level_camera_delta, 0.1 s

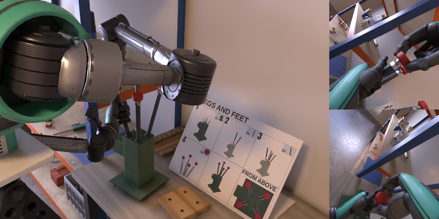R -144 502 1072, 21 98 0, -43 9 90, 23, tips 13 27 124, 24 67 125, 5 64 123, -9 41 57, -21 40 52. L -82 577 1095, 82 -22 53, 52 -10 -85, 0, tips 63 -98 78, 23 -44 57, 5 -45 53, -13 -44 54, -28 -42 62. Base. Camera 897, 1 48 88, 100 -1 0

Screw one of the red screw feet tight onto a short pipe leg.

R497500500513559500485t506519495i499491498m500497499r499501499l500501499 L501502498498499503500t501502503i500498500m500498499r500499498l500500499 B500500500
